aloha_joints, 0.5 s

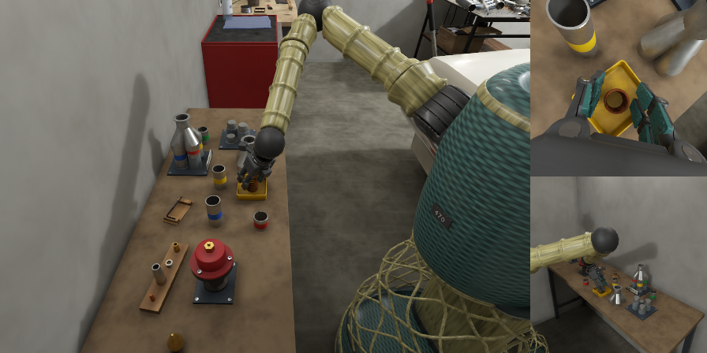R joints 134 60 26 133 -113 -78 -44, 563 -423 50, 18 -43 -88, -92 -39 0, 53. Torso joints 588. Camera 688 374 735, -17 -75 -64, -98 22 0
[2.339, 1.051, 0.456, 2.317, -1.964, -1.363, -0.768, 0.48, 0.588]

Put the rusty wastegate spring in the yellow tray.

[2.400, 1.058, 0.454, 2.327, -1.917, -1.385, -0.800, 0.54, 0.588]
